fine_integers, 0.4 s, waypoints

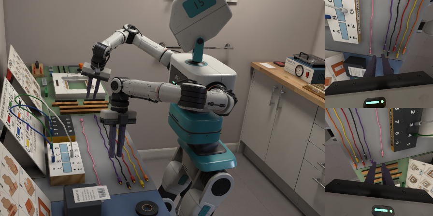R 474 -284 147, 11 -26 -96, 93 -33 19, 20. L 468 241 124, 8 23 -97, -96 -24 -14, 20. Base. Camera 768 1420 840, -34 -86 -39, -94 33 10
47369,-28357,14737,23536,16325,-869,2033,46845,24115,12370,-22987,17788,1079,2033,0,0,0

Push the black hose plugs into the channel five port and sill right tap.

41946,-29354,7834,19452,17380,-5652,2033,42702,27195,7409,-19221,17869,5603,2033,-15,-1,-1
